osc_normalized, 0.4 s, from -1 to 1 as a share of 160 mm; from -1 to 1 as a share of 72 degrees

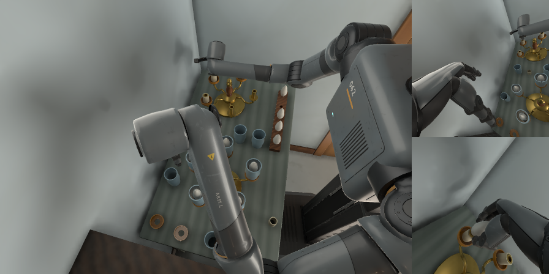R 506 -583 175, 0 -1 -100, 15 -99 1, 31, tips 16 21 124, 26 71 125, 6 68 124, -13 42 57. L 560 48 523, 0 -1 -100, -62 78 -1, 96, tips 17 13 122, 29 -106 123, 6 -107 125, -13 -40 67. Base. Camera 394 319 1018, 12 -51 -86, -99 -9 -8

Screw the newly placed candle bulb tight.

[0.004, -0.010, -0.004, 0.002, 0.009, 0.584, 0.09, 0.006, -0.023, 0.000, 0.002, 0.030, -0.006, 0.000, 0.043, 0.001, 0.001, -0.009, 0.055, 0.000, 0.000, 0.000, 0.000, 0.000, 0.000, -1.00, 0.000, 0.000, 0.000, 0.000, 0.000, 0.000, 0.000, 0.000, 0.000, 0.000, 0.000, 0.000, 0.000, 0.000, 0.000]
